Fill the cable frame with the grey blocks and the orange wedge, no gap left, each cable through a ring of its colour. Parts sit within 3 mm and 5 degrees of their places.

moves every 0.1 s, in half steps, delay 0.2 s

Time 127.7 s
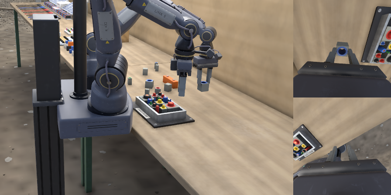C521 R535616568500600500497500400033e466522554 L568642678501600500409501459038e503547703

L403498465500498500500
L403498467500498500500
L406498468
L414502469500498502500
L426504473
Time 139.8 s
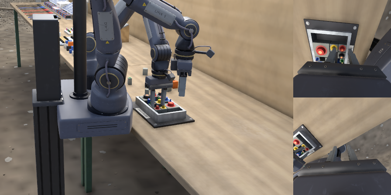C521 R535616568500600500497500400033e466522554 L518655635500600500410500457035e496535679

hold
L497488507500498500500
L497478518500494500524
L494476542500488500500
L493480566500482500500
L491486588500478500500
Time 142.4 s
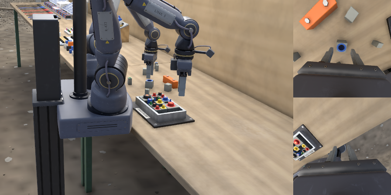C521 R535616568500600500497500400033e466522554 L510657740500600499478499403057e467535724

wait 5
L498498498
hold
hold
hold
L498518498
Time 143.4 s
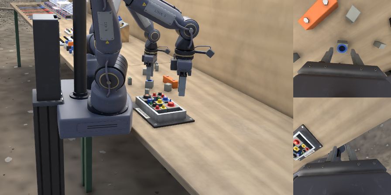C521 R535616568500600500497500400033e466522554 L510658740500600500478500403057e468535724

L498534498502500498476
L500526500
L500508498
hold
L498498500
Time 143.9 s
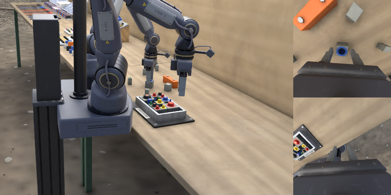C521 R535616568500600500497500400033e466522554 L510663740500600501478501403057e471537725

hold
hold
L498498500500500500479
hold
hold
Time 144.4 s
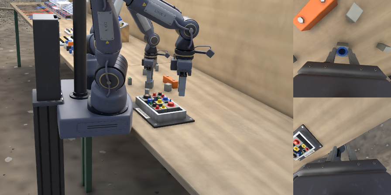C521 R535616568500600500497500400033e466522554 L510663740500600501477501403038e471538725

L498490498500500500490
L498474498
L499452496500498500500
L497432493500496500500
L497426473500490500500
L497428440498482500500
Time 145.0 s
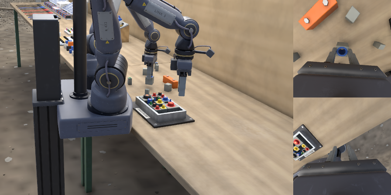C521 R535616568500600500497500400033e466522554 L510656739500600501479501402038e468535723

L499448412498476500500
L497474398500474500500
L497492391500476502500
L497498389498476500500
L499498390498476500500
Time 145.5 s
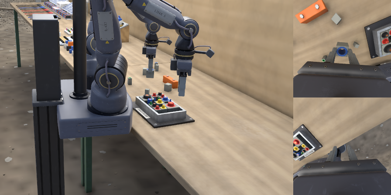C521 R535616568500600500497500400033e466522554 L510642716500600501500501400038e457526712

L497498387498476500500
L497500389500476500500
L497500389500474500500
L497500387498474500500e536498470
L497500389498474500500
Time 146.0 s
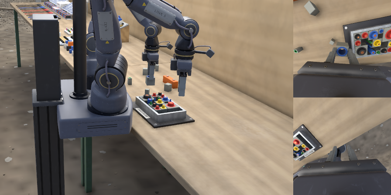C521 R535616568500600500497500400033e466522554 L510642689500600501520501402038e461524706

L498500396498476500500
L498500406498480500500
L499504422498484500500
L499510443498490500500
L499512465
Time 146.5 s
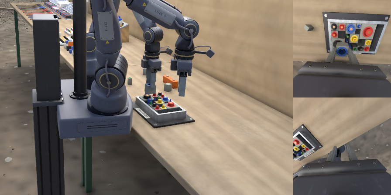C521 R535616568500600500497500400033e466522554 L510643659500600501541501409038e473524693

L497512485
L498510498
hold
L498500502500498500500
hold
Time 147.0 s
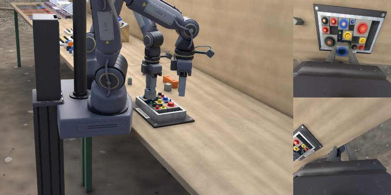C521 R535616568500600500497500400033e466522554 L510646654500600500543500409038e477525689

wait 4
L498500502
hold
hold
L498498502
hold
hold
L500502502
L500506502
L500508502
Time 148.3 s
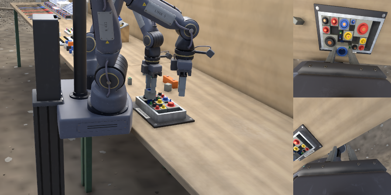C521 R535616568500600500497500400033e466522554 L510646655500600500543500410038e477525689

L498510502
L496510501
L498508500502502500500
L498508500
L498508502500500500500
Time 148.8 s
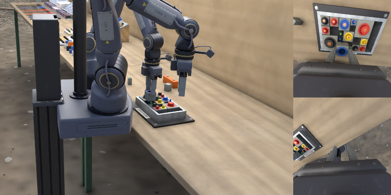C521 R535616568500600500497500400033e466522554 L510648655500600500543500410038e479526687

L498510502
L498510502
L498508500
L498508500
L498508502
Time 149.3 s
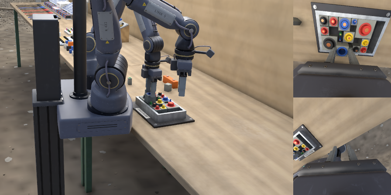C521 R535616568500600500497500400033e466522554 L510651655500600501543501410038e482527686

L498508502
L498508502
L498508500500500500510
L498506500500500500505
L500504502
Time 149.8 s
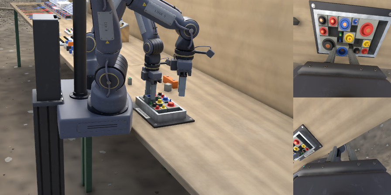C521 R535616568500600500497500400033e466522554 L510654655500600501543501410038e484528684

hold
hold
hold
hold
hold
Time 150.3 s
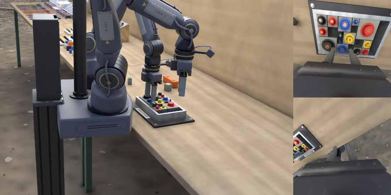C521 R535616568500600500497500400033e466522554 L510655655499600501543501410043e485528684

L495488505
L493480515500500498494
L487478536500502498500
L481480557
L477484579500504500500
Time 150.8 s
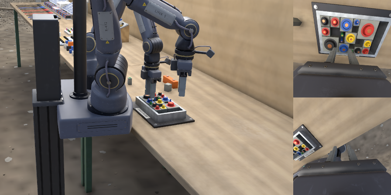C521 R535616567500600500497500400033e466522554 L509652659500600501542501409037e480526688

L472492592
L469496598500504500500
L471498596500504500500
L471498598500504500500
L471500596
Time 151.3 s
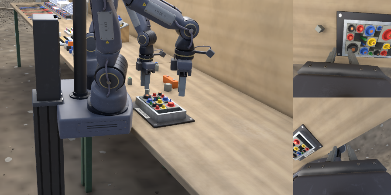C521 R535616568500600500497500400033e466522554 L503649680500600500539500408037e469524700

L471500596502504500500
L471498594
L472498594502504500500
L473500599500504500500
L473500597500504500500
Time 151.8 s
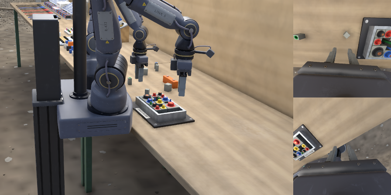C521 R535616568500600500497500400033e466522554 L494649709500600500536500407037e453524710

L471498596502504500500
L471500596502504500500
L471504594502504500500
L475514585500504500500
L480522570500504500500
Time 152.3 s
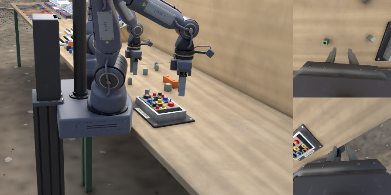C521 R535616568500600500497500400033e466522554 L487650736500600500533500406037e450526714

L484526550
L490526531
L495522513
L498514502
L498506498
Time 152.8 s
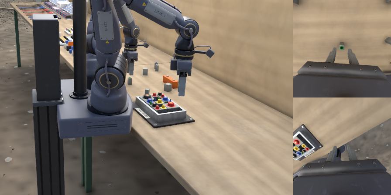C521 R535616568500600500497500400033e466522554 L483656748500600500531500405037e454530720

hold
hold
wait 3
L500498498
hold
hold
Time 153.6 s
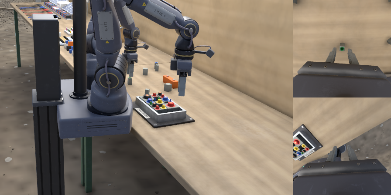C521 R535616568500600500497500400033e466522554 L483658747500600500531500405037e455531722

hold
L498518500500502500500
L498534498500502500476
L498528500
hold
L498500500
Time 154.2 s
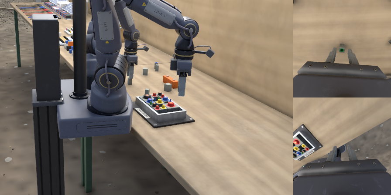C521 R535616568500600500497500400033e466522554 L483662747500600500530500405037e458533724

hold
L498498498500500500491
hold
L498490498500500500491
L500476500
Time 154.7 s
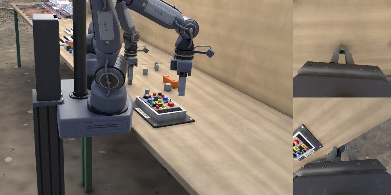C521 R535616568500600500497500400033e466522554 L483663747500600500531500405019e459533725

L500456498
L501434496
L507426477500498500500
L518430449500496500500
L529446426500496500500
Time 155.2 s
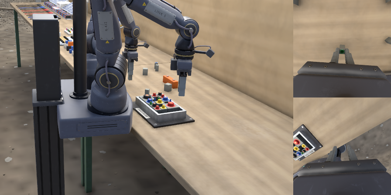C521 R535616568500600500497500400033e466522554 L484651747500600500531500405018e450527716

L536470409500496500500
L541490402500496500500
L542498400500496500500
L541500402498496500500
L539500402498494500500
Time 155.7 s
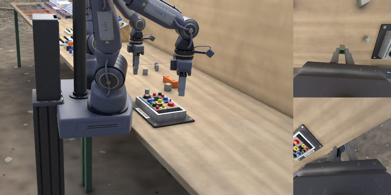C521 R535616568500600500497500400033e466522554 L493642724500600501534501406018e445524710

L539500402
L539500402498496500500
L541500404498494500500
L541500402
L539500402498496500500
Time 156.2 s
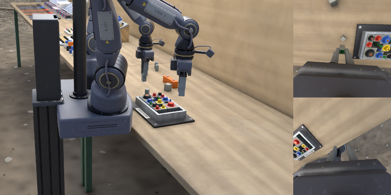C521 R535616568500600500497500400033e466522554 L505642698499600501538501408018e457524708

L542498400498496498500
L538500410498496498500e561510471
L532502421498496500500e554510472
L525506434498496500500e547510468
L520508449e538510471
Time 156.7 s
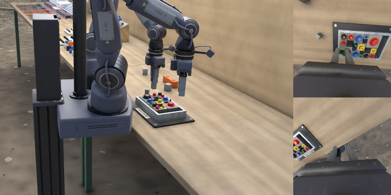C521 R535616568500600500497500400033e466522554 L516642672500600500542500409018e474526700

L513512466e529510479
L505512487e518508489
L500510498e511504496
L498504502e504502499
Le502500500
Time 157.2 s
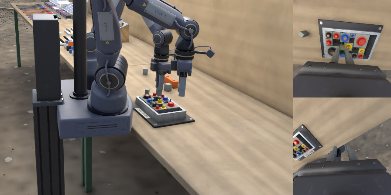C521 R535616568500600500497500400033e466522554 L520645662500600500543500410018e481528695

hold
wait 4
L498498502
hold
L496500501
L496500501
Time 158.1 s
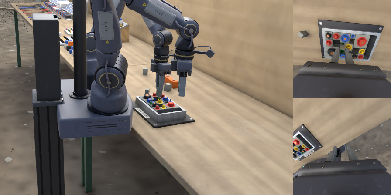C521 R535616568500600500497500400033e466522554 L520646662500600500543500410018e481528695

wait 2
L500502502
L500506502
L498508502
L498508500
L498510500
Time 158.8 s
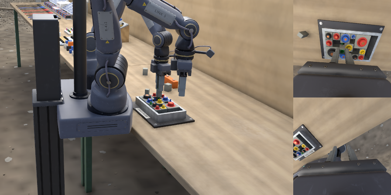C521 R535616568500600500497500400033e466522554 L520647662500600500543500410018e482528695

L498510502
L498508502
L498508502
L498510500
L496510499
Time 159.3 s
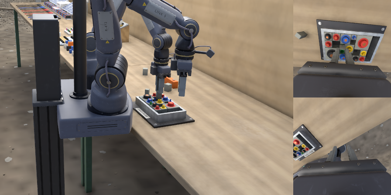C521 R535616568500600500497500400033e466522554 L520650662500600500543500410018e484529694

L498508500
L498508502
L498508502
L498510502
L498510500
